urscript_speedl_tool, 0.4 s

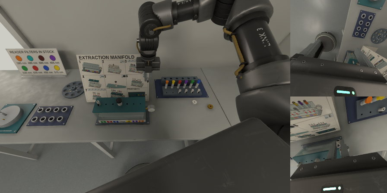R 15 419 452, 0 100 0, 100 0 2, 13. L -525 241 118, 0 100 0, 3 0 100, 110. Base. Head -21 52. Camera 622, 0 79 62, 100 0 0

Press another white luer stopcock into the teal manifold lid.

speedl(in_tool([-0.065, -0.224, -0.028, 0.00, 0.00, 0.00]), a=5) # right
rq_move(255) # right
speedl(in_tool([0.000, 0.000, 0.000, 0.00, 0.00, 0.00]), a=5) # left
rq_move(0) # left
set_base([0.000, 0.000, 0.000])
set_head([0.00, 0.00])
